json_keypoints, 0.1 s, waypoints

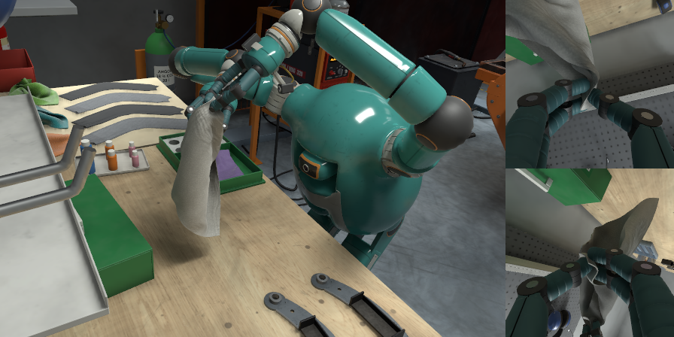R 542 -5 248, 78 48 -41, -63 64 -44, 0, tips 0 -5 143, 12 6 145, -12 7 145. L 590 126 373, 77 -10 -63, 32 91 25, 0, tips 0 6 143, 12 -8 146, -12 -7 145. Base. Camera 978 697 654, -56 -66 -51, -79 61 7
{"right": {"points": [449.3, -62.3, 297.8, 548.6, -11.4, 252.6, 536.1, 1.4, 243.7], "thumb": [0.0, -5.1, 142.8], "index": [11.5, 5.8, 145.0], "middle": [-11.5, 6.9, 145.1]}, "left": {"points": [497.2, 138.4, 448.7, 593.0, 135.3, 375.8, 586.6, 117.1, 370.8], "thumb": [0.0, 5.6, 143.3], "index": [11.5, -7.9, 145.9], "middle": [-11.5, -7.4, 144.9]}, "base": [0.0, 0.0, 0.000]}

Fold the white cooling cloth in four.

{"right": {"points": [446.2, -72.9, 327.9, 543.3, -24.0, 276.0, 530.1, -13.1, 265.6], "thumb": [0.0, 1.6, 139.7], "index": [11.5, -0.6, 142.1], "middle": [-11.5, 0.2, 142.1]}, "left": {"points": [497.0, 176.6, 434.5, 590.8, 159.1, 361.1, 581.6, 142.0, 356.2], "thumb": [0.0, -1.2, 139.6], "index": [11.5, 1.1, 142.0], "middle": [-11.5, -1.5, 142.1]}, "base": [0.0, 0.1, 0.000]}
